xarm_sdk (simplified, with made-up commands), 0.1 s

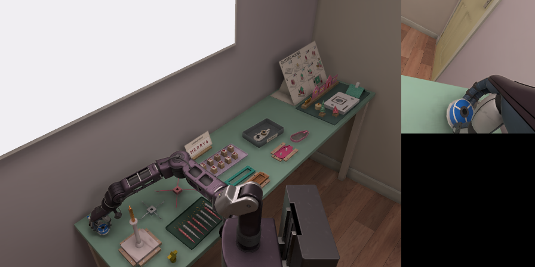R 607 -280 39, 0 0 -100, 98 20 0, 35, tips 13 15 105, 20 62 105, 5 62 105, -8 34 52, -18 33 47. Base. Camera 131 559 1173, 5 -79 -62, -100 -3 -5
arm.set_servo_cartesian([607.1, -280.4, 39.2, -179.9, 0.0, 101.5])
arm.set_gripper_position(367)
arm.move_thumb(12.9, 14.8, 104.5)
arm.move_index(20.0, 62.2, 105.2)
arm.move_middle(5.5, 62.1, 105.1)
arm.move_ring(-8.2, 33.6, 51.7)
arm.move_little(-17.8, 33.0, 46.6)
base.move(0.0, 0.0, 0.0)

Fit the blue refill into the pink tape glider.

arm.set_servo_cartesian([605.7, -283.5, 83.8, -180.0, -0.1, 101.3])
arm.set_gripper_position(210)
arm.move_thumb(14.5, 35.0, 99.4)
arm.move_index(18.9, 52.5, 103.2)
arm.move_middle(5.3, 52.2, 102.0)
arm.move_ring(-8.2, 33.7, 50.9)
arm.move_little(-16.8, 33.1, 44.9)
